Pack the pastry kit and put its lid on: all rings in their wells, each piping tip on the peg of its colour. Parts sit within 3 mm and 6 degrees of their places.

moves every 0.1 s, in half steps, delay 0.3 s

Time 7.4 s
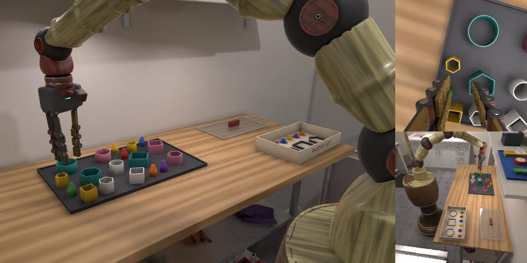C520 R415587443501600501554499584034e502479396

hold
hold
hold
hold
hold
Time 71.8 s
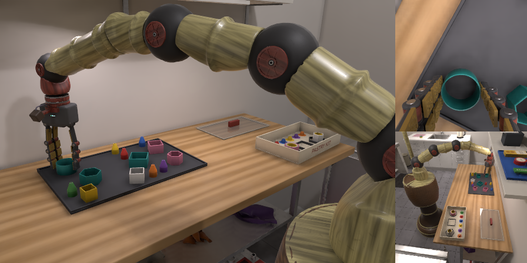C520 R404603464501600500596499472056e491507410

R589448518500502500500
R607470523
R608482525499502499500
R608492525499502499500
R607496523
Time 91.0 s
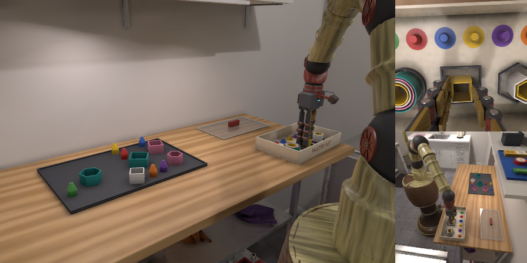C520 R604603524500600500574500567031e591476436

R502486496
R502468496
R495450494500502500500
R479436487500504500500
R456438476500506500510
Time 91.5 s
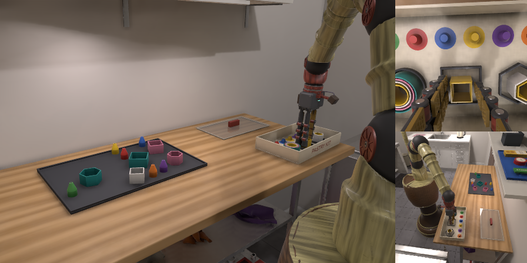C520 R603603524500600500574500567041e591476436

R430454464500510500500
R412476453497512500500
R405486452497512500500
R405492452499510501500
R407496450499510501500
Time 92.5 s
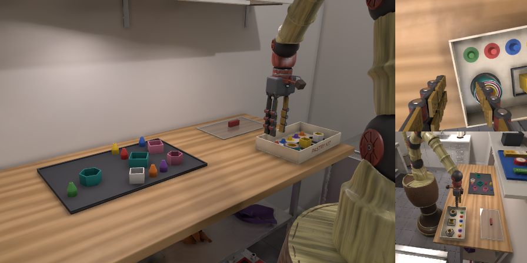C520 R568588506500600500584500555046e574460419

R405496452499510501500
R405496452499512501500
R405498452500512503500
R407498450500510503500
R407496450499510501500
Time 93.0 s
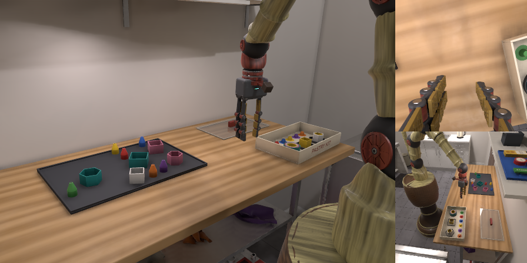C520 R542588493501600501589499545046e564456411

R405496452499512501500
R405496452500512503500
R405498452500510503500
R405498452499510501500
R405498452499512501500
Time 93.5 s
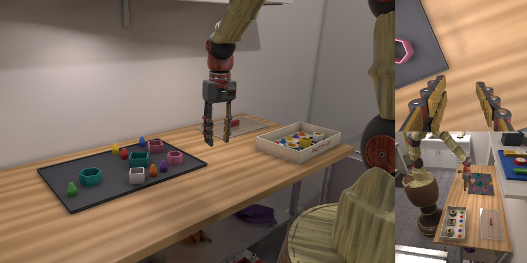C520 R515588480501600500594499535046e553455405

R407500453500512503500
R408502452500510503500
R407504450499510501500
R410508453499510501500
R418512459500510503500
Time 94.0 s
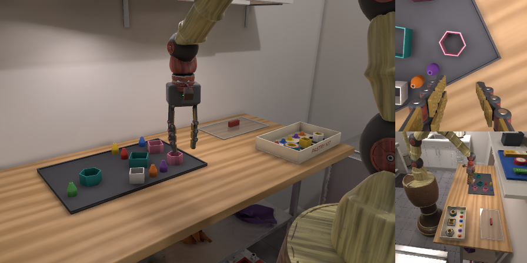C520 R489588467501600500597499525046e542457401

R432514465500510503500
R447514473500508503500
R462514480
R476514487500502503500
R488508493500502500500
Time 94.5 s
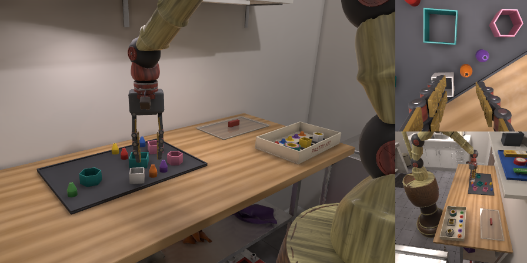C520 R466592455501600500599499515046e530461398

R496502496500502500500
hold
hold
hold
hold
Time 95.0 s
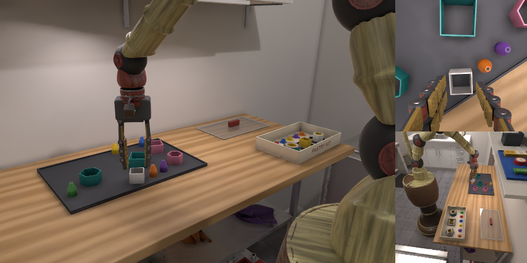C520 R459595452500600500599500512046e525464398

hold
R503498500
hold
R503496500
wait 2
R501506499
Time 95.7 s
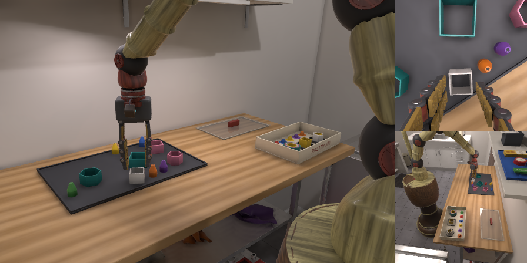C520 R459595452500600500599500512046e525464398

R500518497500498500500
R500526497
R500526500
R501520499
R503514497501500501482
R501508499
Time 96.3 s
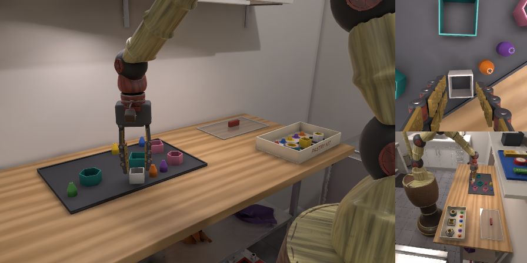C520 R459599452500600500599500513046e524466399

hold
R501500499
hold
hold
hold
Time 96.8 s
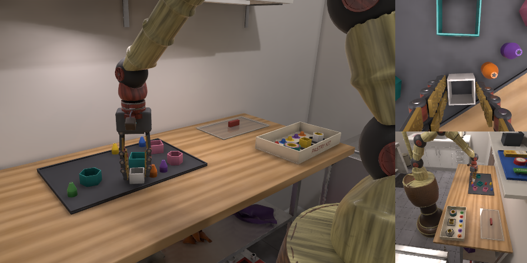C520 R459603452500600501599500513045e523468400

hold
R503478497
R504454499
R508428503500498500500
R521418508499496499500
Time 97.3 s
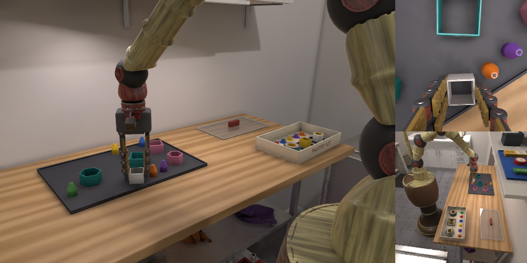C520 R459604452500600501599500513039e523468400

R549428523499494499500
R577450538500490500500
R595472546500488500500
R599482547499488499500
R600492546499490499500
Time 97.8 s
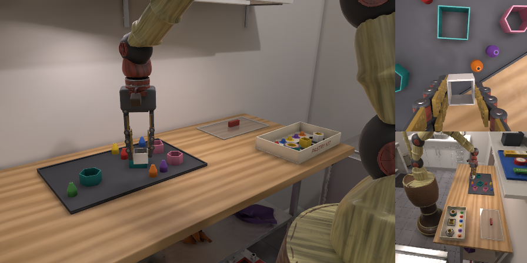C520 R464587455500600501599500516039e531459397

R599496547501490499500
R599498544501488499500
R598494546501488499500
R599496544500488497500
R598498546500488497500
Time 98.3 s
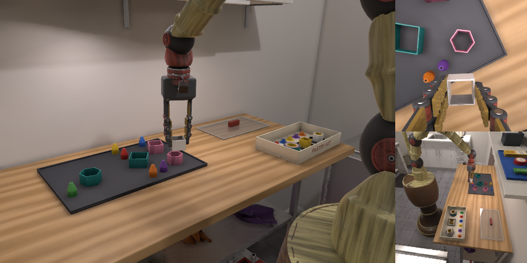C520 R490583468499600500596501526039e544455399

R598498546501490499500
R599496547501490499500
R599494547503488497500
R598496546503488497500
R598496546501488499500
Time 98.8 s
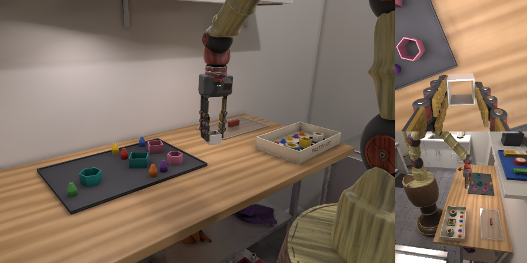C520 R517583481499600499593501537039e555454404

R598496546501490499500
R599498544501490499500
R599498544501488499500
R599498544501488499500
R598498546501490499500
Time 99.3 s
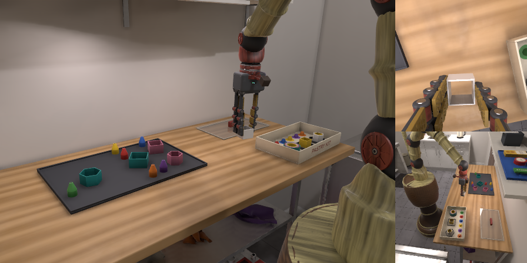C520 R541583493499600500589501546039e566455410

R598498546501490499500
R598500546501488499500
R598504546501488499500
R595508543500490497500
R588510541503490497500
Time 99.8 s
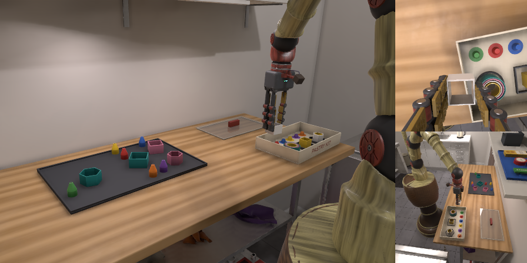C520 R571583508499600499583501556039e576459418

R578512536503490497500
R564514528501492499500
R549516520501494499500
R534514512
R520510506501498499500
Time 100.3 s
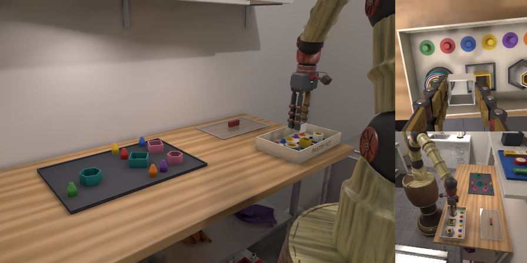C520 R595587520499600499577501564039e587466428

R510502502
hold
R500496497
hold
R500498497
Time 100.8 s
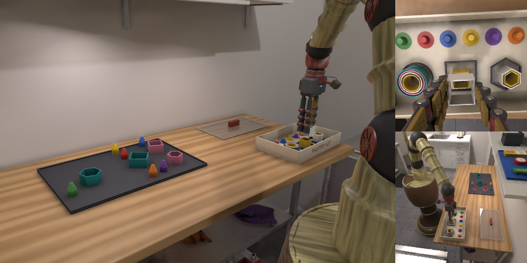C520 R604591524500600500575500567039e591471432

hold
hold
R499496496
hold
hold
hold
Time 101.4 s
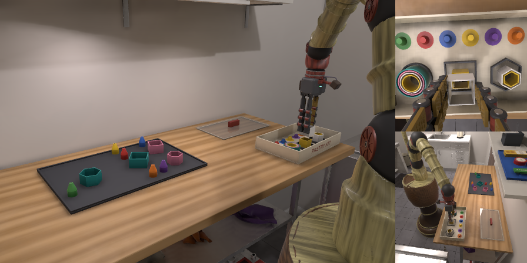C520 R604591524500600500575500567039e591471432

R503510497
R503524497
R500528497
R500520497
R500520497
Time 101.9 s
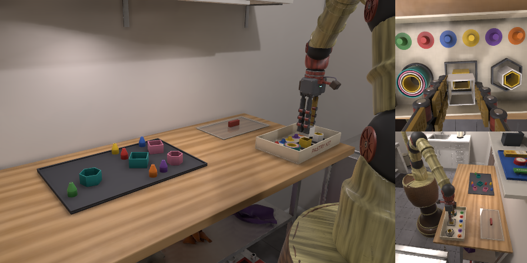C520 R604592524500600500575500567039e591471432

R502524496
R500524497
R500518497
R500510497
R502504496
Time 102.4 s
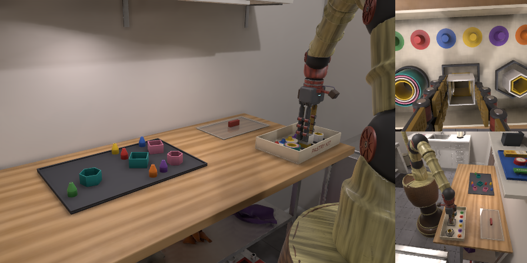C520 R603599524500600500575500567039e591475435

R502500496
R501498499
hold
hold
R500498497500500500510
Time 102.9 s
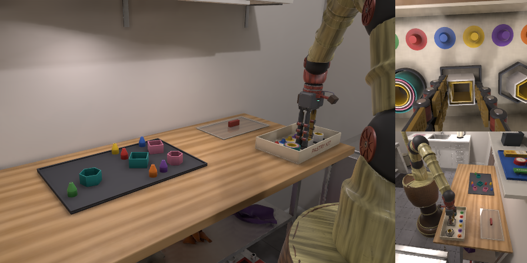C520 R603603524500600500575500567039e591476436

R500498497500500500505
hold
hold
hold
hold
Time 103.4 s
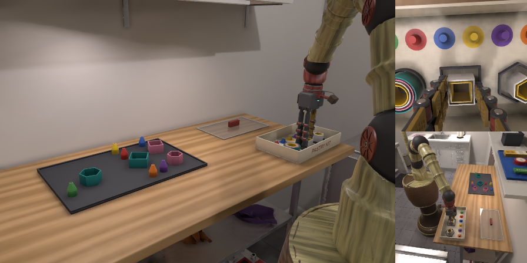C520 R604603524500600500575500567040e591476436

hold
hold
R500492497
R500476497
R499458496
R486440491
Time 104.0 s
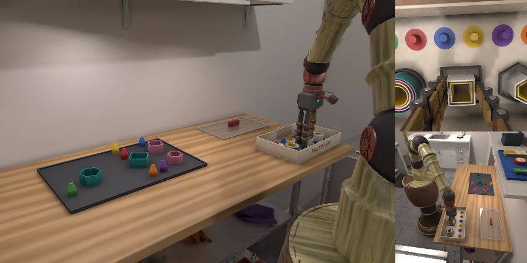C520 R603603524500600500575500567044e591477436

R467434485500500500506
R437446477500502500500
R412468467
R401484464499502501500
R399490466499502501500
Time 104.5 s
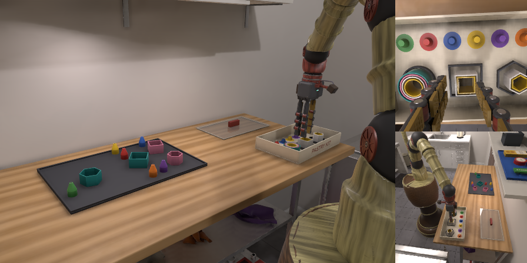C520 R600592523500600500575500567044e589470431

R402494466499504501500
R402496466
R401496464
R399496463500502500500
R399496463500504500500
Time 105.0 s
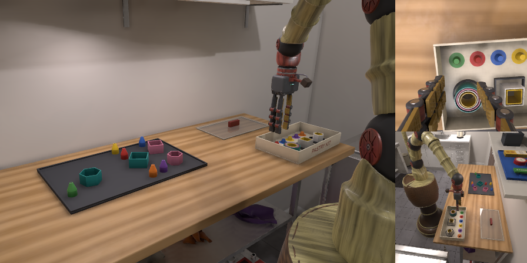C520 R574588514500600500576500565050e577463424

R401496464
R402496466500502503500
R402498466
R401496464500502503500
R401496464499504501500
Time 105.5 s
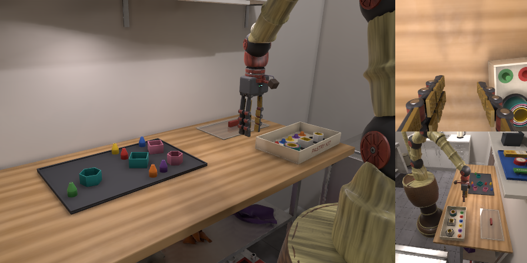C520 R546588505501600500578499563050e565460418

R401498464
R399502466500502503500
R399504466500502503500
R404506464
R412510467501502501500
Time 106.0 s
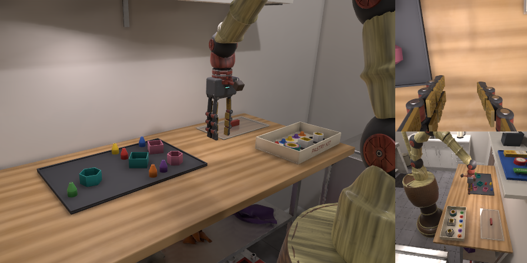C520 R518588495501600500579499561050e553461415

R422512472501502501500
R437516477499502501500
R452516484
R469514488
R482508490
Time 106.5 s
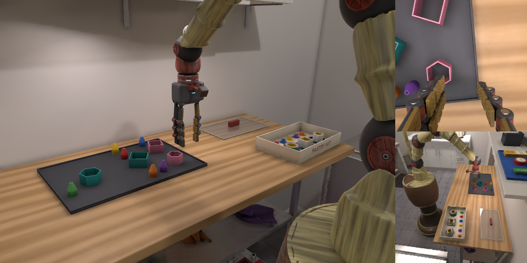C520 R494591487501600500580499559050e541464413

R493502493
hold
R501498499
hold
hold
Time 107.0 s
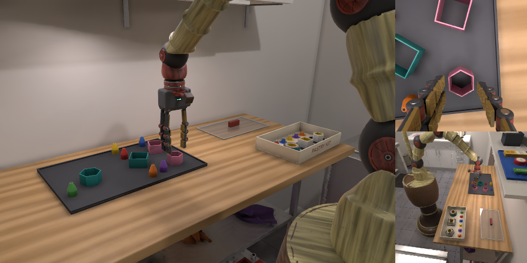C520 R484595484500600500581500559050e536467413

hold
R502494496
hold
hold
hold
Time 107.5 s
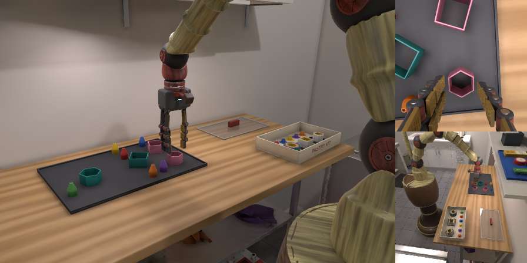C520 R484595484500600500581500559050e536467414

R501506499
R501516499501502501500
R500524497
R500526497
R500522497
R501514499500500500483
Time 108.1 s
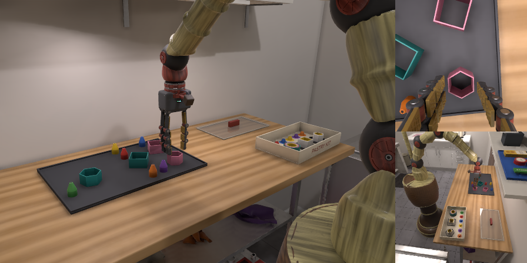C520 R484597484500600500581500558050e536468414

R503508497
R502504496
hold
hold
hold
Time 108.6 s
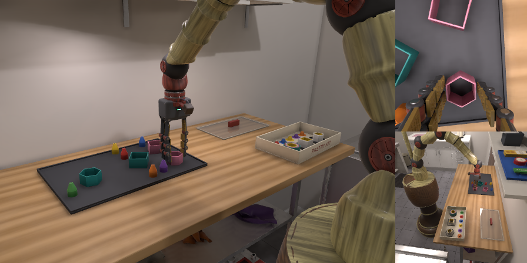C520 R484603484500600500581500558050e534471416

hold
hold
hold
R501476499
R503454497
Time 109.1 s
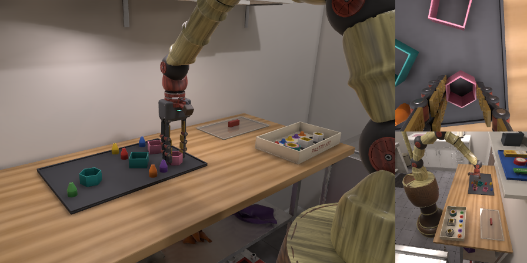C520 R484604484500600500581500558043e534471416

R508430500
R520420503
R549428517500498500500
R578448528
R595468534499498499500
